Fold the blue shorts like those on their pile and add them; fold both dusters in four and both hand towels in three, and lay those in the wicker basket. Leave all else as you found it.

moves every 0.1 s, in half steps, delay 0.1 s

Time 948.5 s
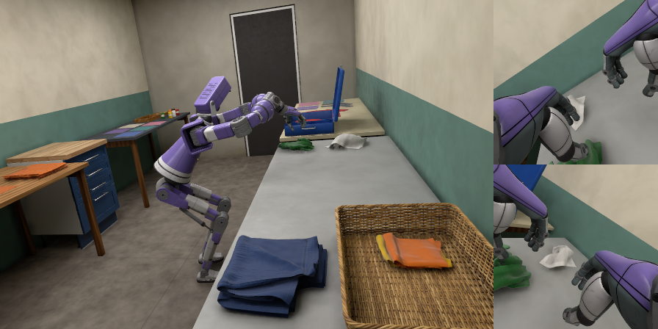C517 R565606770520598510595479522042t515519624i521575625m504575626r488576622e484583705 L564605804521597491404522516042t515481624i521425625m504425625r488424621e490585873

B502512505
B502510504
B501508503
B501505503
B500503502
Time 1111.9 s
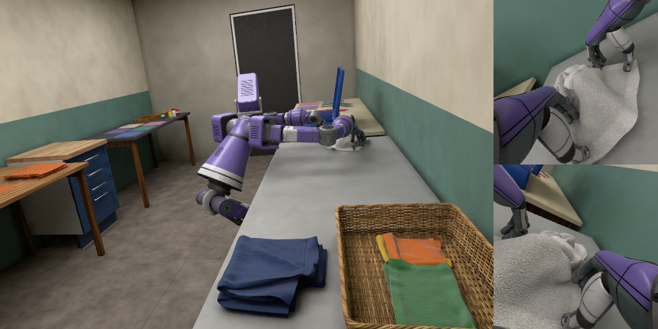C517 R657648782507599507571489570054t515510624i521579626m504579625r487580622e595607698 L625648810501600499402501479049t515485624i521421625m504421626r487421621e529600829

R499502497498500504500t501500501 L500508500502500501500
R497498497496500505500
R496496494496500505500t501501501 L497510501500500500500
R496498494496500505500t500502500 L497510501501500498500
R494500493496500505500 L497510501501500498500
R494502495496498505500t499502499 L499510502501500498500
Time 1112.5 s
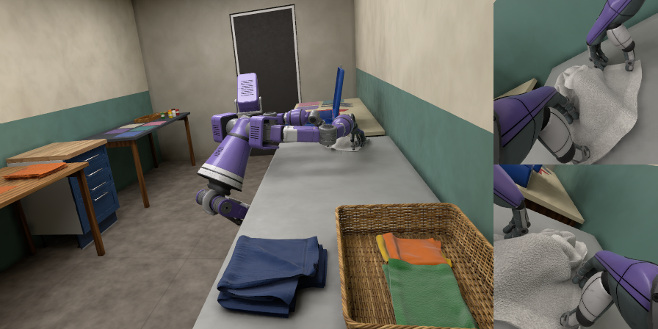C517 R655648780503600504571495570052t516512625i521579626m504579625r487580622e595606699 L625648810504600500402504479049t515485624i521421625m504421626r487421621e528600831

R494504493495496506500
R496506494495498506500 L498508499500500500500
R497506497t500501500
hold
L500508500
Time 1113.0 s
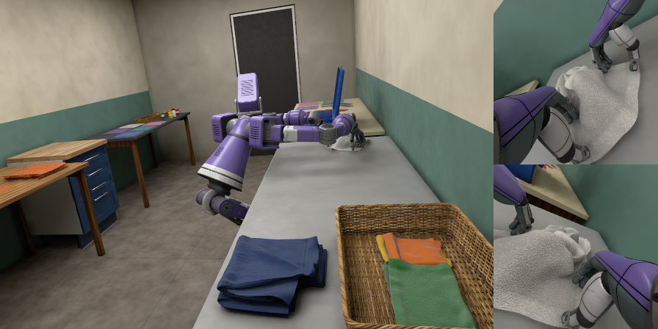C517 R654649779500600501570500571050t515514624i521579626m504579625r487580622e596606699 L625649810506600500402506479049t515485624i521421625m504421626r487421621e528600832

hold
Li500500501
hold
hold
R502502501
hold
Li500499500
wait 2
R502504501
R502506501 Li500499499
R500508500 L499510502
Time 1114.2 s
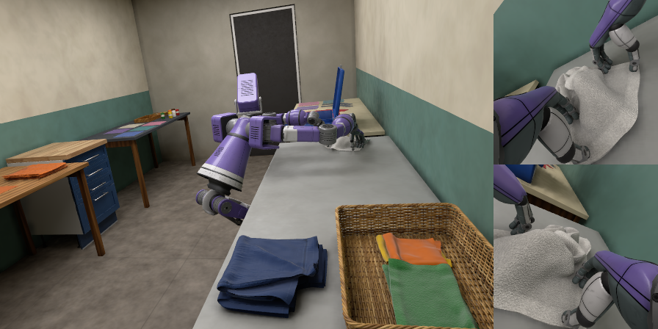C517 R654649779500600501570500571050t515514624i521579626m504579625r487580622e596606699 L625649810506600500402506479049t515485624i521421625m504421626r487421621e528600832

R501508498
R501508498m501500500
Li500499501
R500510500
hold
L500510500i500500501
Rt500499500
Rm499500500
hold
L501510503501500503500
Rm500501500
hold
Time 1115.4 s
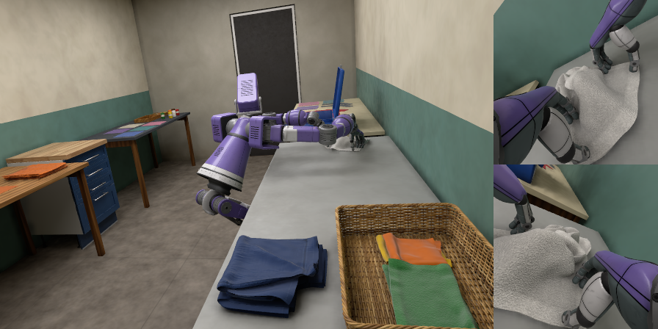C517 R654649779500600501570499571050t515514624i521579626m504579625r487580622e595606699 L625649810506600501402506479049t515485624i521421626m504421626r487421621e528600832

Rt501499500i500500499 L499510502500496504500i500499500
R503510499m500501501 L498506505499494506500
L498504510500490509500
L498504514500490509500
Ri500500501 L498502514501490507500
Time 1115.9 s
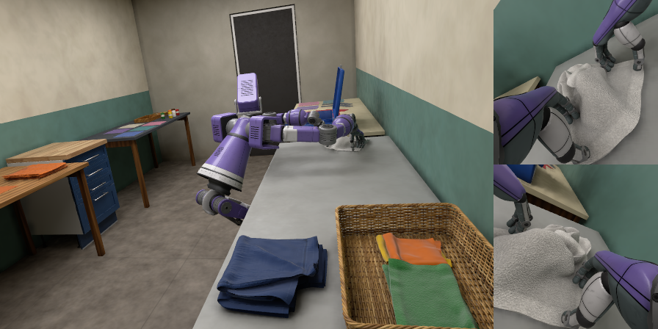C517 R654649779500600501570499571050t515514624i521579625m504579625r487580622e595606699 L624649811503600501403503474050t515485624i521420626m504421626r487421621e528600831

L496502518499488506500i499500499
L497506516500488504500
L496510514500490504500
L498510508499494502500
Ri500501500m499502501 L500508504499496502500
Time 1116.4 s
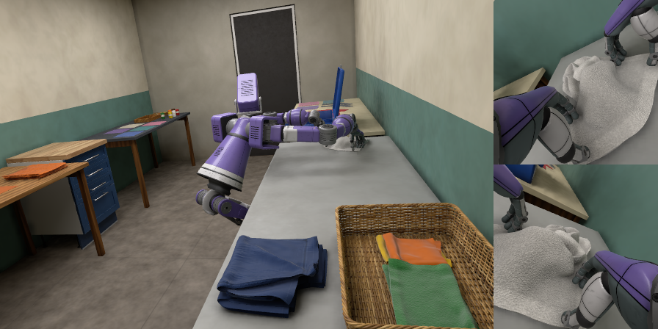C517 R654649779500600501570499571050t515514624i521579625m504579625r487580622e595606699 L623649815499600500406500466050t515485624i521421625m504421626r487421621e529599830

R500510500497500501500t500500501 Li500500501m500499499
hold
Rm500502501
hold
Li500499501
Rt500500499i501501500
L499510502
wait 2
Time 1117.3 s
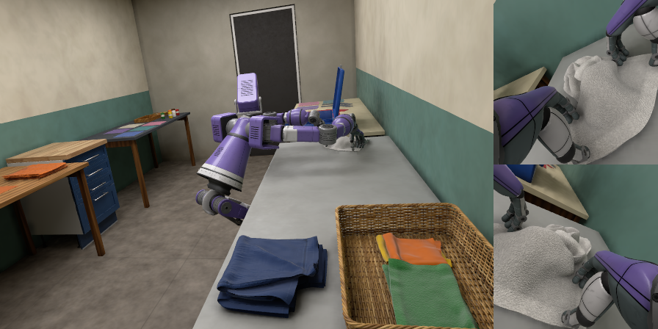C517 R654649779500600500570499571050t515514624i522580625m504579625r487580622e596606699 L623649815500600500406500465050t515486624i521421626m504421625r487421621e528599830

Rm500502501
Li500499500
hold
Ri499500500
Rm501503500 Li500499500
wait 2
Ri500500501 Li500499500
hold
Rt501500501m500501501
Li500499500
Rm499501501 L501508503500500500500m500500501
R501510498500500500500 L499510502501500498500
Rm499501501
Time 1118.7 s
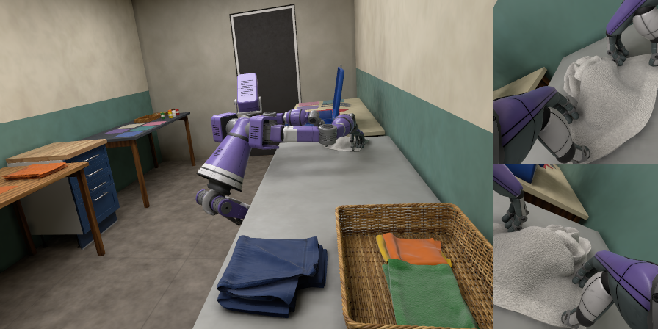C517 R654649779500600501570499571050t515514625i521579626m504580625r487580622e596606699 L623649815501600501406501465050t515486624i521421625m504421625r487421621e528600830

Rt500501499i500499499m500499500r500499500 L499508502502500501500t500497500i500501500m500501500r500504500
Rm500498500 L502510501t500492499i500504500m500502499r500506500
Lt501487498i499507499m500504499
Rt500501500m500498500 L500508500499500502500t501488498i499508499m500504499
Rt500503500i500498500r500496500 Lt501489498i499509499m500505499r500503500
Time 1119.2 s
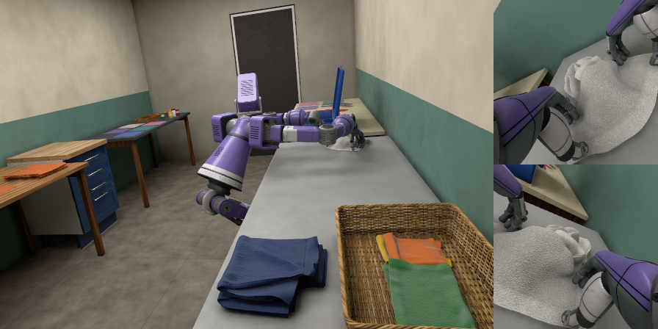C517 R654649779501600501570499571050t515514624i521579625m504579625r487579622e595606699 L623649815502600502406502465038t516477623i521424625m504423625r487426622e528600831

R500510500t501511499i500494499m500497499r500495500 L500508500t500495500i500506500m500503500r500503500
Rt501519497i500490499m500494499 L500510500t499500501r500504500
Rt501519497i500490499m500494499r500497500 Lt499503501i500502501m500501501r500504500
Rt501516497i500490499m500493499r500496500 Lt499503501i500501501r500502500
Rt500506499i500494499m500495500r500494500 Lt499505501i500499501m500500501r500498500
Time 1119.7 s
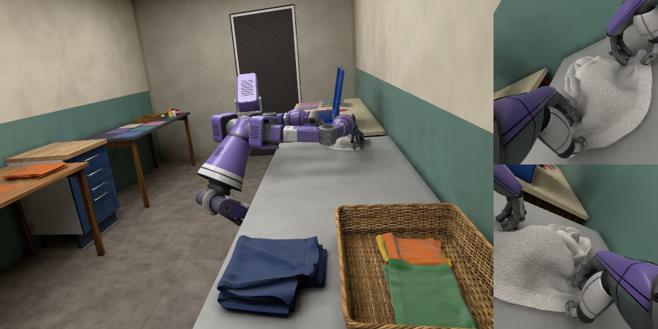C517 R654650779501600501570499571024t516532622i521570624m504573624r487573622e595606699 L623649815502600501406503465028t516472623i521429625m504428625r487431622e528600831

R501510498t500499501i500496500m500496501r500494500 Lt499506501
Rt499495502i500499501r500494500 Lt500506501r500496500
Rt499495502i500500501 L500508500r500498500
Rt499495502r500497500 Lt500504501
Rt500496501 L500510500t500498500m500501500r500504500
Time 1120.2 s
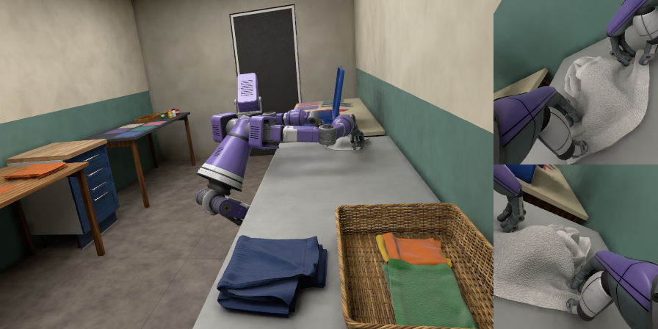C517 R654650779501600501570498571019t516533623i521566624m504568624r487565622e595606698 L623649815502600501406502465035t515478624i521429625m504427625r487427622e528600831

Rt500494502i500503501m500501501r500502500 Lt500493499i500502500m500502500r500506500
Rt500492501i500505501m500502501r500506500 Lt501488497i500505499m500503499
Rt499491501i500505501m500503501r500507500 Lt501489498i500506499m500503499
Rt499492501i500505501 Lt500495499i500505499r500502500
Rt500493501i500505501m500503501 L501508498t500500501i500502500m500501500
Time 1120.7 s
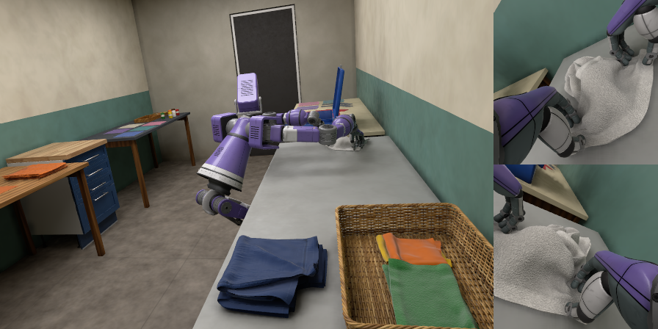C517 R654649779501600501570499571027t515526624i521568625m504569625r487570622e595606698 L623649815502600501406502465021t516467622i521432624m504431624r487433622e528600831

Rt500496501i500503501m500501501r500499500 Lt500499500i500503500m500502500r500502500
R500510500
Rt500500501i501500500r500495500 L501510498t500493498i500506499m500503500r500502500
Rt501509499i500495499m500498500r500494500 Lt500493498m500503500
Rt501517496i500490498m500496499 Lt500495499
Rt502520494i499489497m500494498r500496500 Lt500499500i500502500r500502500
Rt501517494i500490497m500494498r500497500 Lt500497500i500503500m500502500
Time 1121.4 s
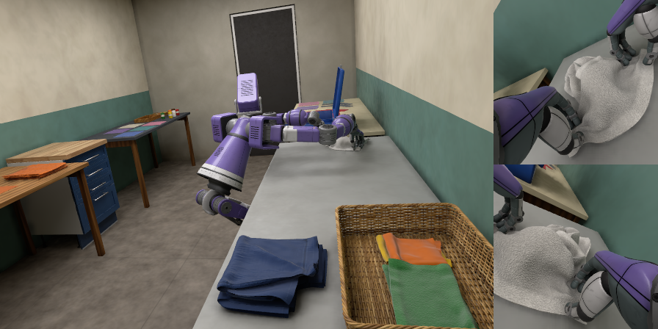C517 R654649779501600501570499571021t515531623i521565625m504568625r487565622e595606699 L623650815502600501407502465011t516462622i521437624m504435624r487436622e528600831

Rt501508498i500494499m500496500r500497500 Lr500502500
Rt501509497i500493498m500497500 Lt501491497i500507499m500503499
Rt501510497i500492498m500497500r500498500 Lt501490496m500504499r500502500
R501510498t501511496i499491497m500496499r500498500 L498510499t501488495i500509498m500505499
Rt501512496r500498500 Lt501488496r500502500
Ri499490497m500496499r500498500 Li500508498
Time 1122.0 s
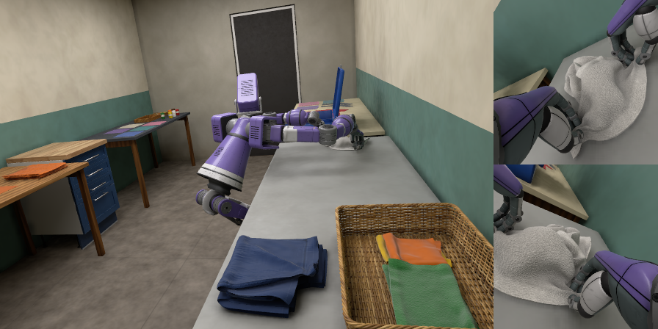C517 R654650779501600501570499571006t516540621i521561624m504562624r487560622e595606698 L623650815502600501406502465005t517459621i521440624m504439624r487440622e528600831

Lt501488495i499509497m500503499r500502500
Rt502512495i500489497r500498500 Lt501487495i499510497m500504499
Rm500496499
Lr500501500
Rt501513495m500496499 Lm501504499
Ri500489497r500499500 Lr500501500
Rm500496499 Li500511497
Rt501514495i499488497 L500508500t501486495
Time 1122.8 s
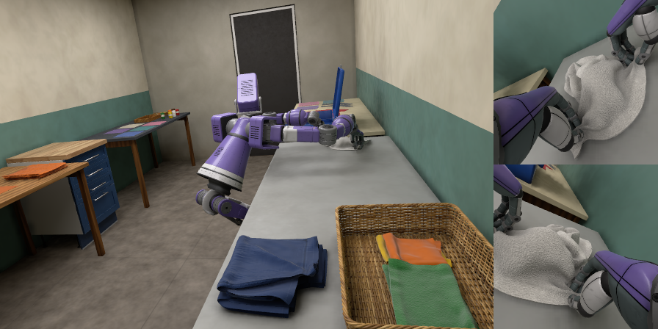C517 R654650779501600501570498571005t516540622i521560625m504560624r487557622e595606698 L623649815502600501406502465004t517458622i520440624m504440624r487443622e528600831

Rm501495499r500499500 Lm500505499
Ri499488496 L501510498t501485494r500501500
Rt502516494i500487496r500498500 Li499512496m500505498r500502500
Rm500495499 Lm500505498
Rm500495498
R500510500m500494498 Li500512496
Rt501517493i499486495r500499500
hold
Lt501484493
